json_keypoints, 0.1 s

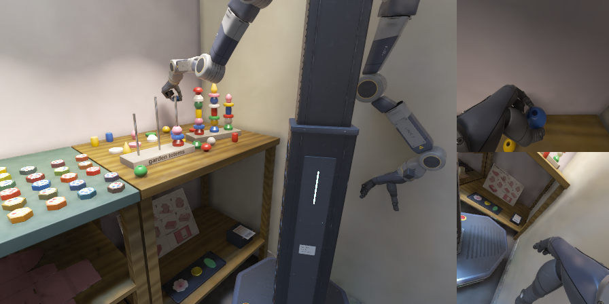R 104 -288 706, 0 0 -100, 65 76 0, 96, tips 15 -12 123, 21 106 124, 4 106 125, -13 107 122, -28 104 102. L 494 680 1019, 52 -11 -85, -21 -98 0, 29, tips 16 -15 124, 14 -74 125, 7 -45 62, -10 -43 56, -22 -41 51. Base. Camera -792 128 1172, 93 18 -32, 19 -98 1
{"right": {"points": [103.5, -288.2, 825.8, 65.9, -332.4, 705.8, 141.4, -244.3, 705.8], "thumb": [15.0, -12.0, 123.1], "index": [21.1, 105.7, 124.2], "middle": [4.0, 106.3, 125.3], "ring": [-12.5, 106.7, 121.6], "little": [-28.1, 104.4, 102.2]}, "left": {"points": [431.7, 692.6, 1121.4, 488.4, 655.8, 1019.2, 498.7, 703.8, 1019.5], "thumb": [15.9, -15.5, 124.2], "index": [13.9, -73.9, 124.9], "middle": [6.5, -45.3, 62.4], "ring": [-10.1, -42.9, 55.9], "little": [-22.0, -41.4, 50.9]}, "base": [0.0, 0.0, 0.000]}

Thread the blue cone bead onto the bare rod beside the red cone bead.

{"right": {"points": [103.2, -288.6, 825.9, 65.7, -332.7, 705.8, 141.1, -244.6, 705.9]}, "left": {"points": [392.8, 677.2, 1135.2, 451.1, 647.8, 1033.1, 458.2, 680.8, 1033.2], "thumb": [17.0, -33.5, 121.2], "index": [16.4, -57.0, 121.1], "middle": [6.5, -44.6, 62.9], "ring": [-10.2, -43.2, 55.8], "little": [-21.3, -41.6, 51.5]}, "base": [-0.4, -0.1, 0.000]}
